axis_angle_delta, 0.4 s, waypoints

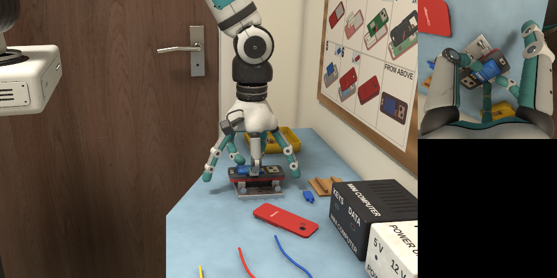R 546 -112 40, 0 0 -100, 14 99 0, 34, tips 0 -27 133, 90 -29 145, 14 19 132, -14 19 132, -89 -29 145. Camera 301 -857 400, 20 91 -35, 98 -21 -1

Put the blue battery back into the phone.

position: -0.1 -0.1 -0.3; gripper: 1.8; thumb: 0.0 0.5 -0.3; index: 0.0 0.0 0.0; middle: 0.1 -0.4 -0.2; ring: -0.1 -0.4 -0.1; little: -0.1 0.0 0.0
